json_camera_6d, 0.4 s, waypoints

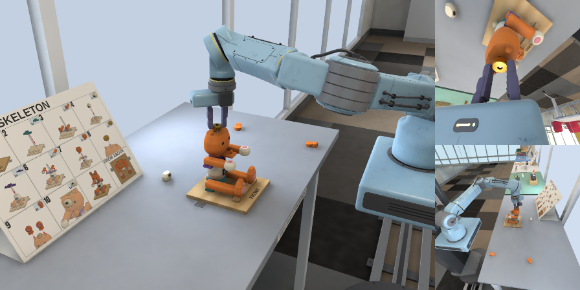R 11 -59 1036, 0 90 44, 97 -11 22, 24. Camera 599, 0 -90 -44
{"arm": {"position": [0.011, -0.059, 1.036], "rotation": [-0.248, -0.431, 0.868, 0.969, -0.107, 0.224], "gripper": 0.024}}

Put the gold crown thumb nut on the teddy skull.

{"arm": {"position": [0.011, -0.057, 1.036], "rotation": [-0.256, -0.428, 0.867, 0.967, -0.118, 0.227], "gripper": 0.039}}
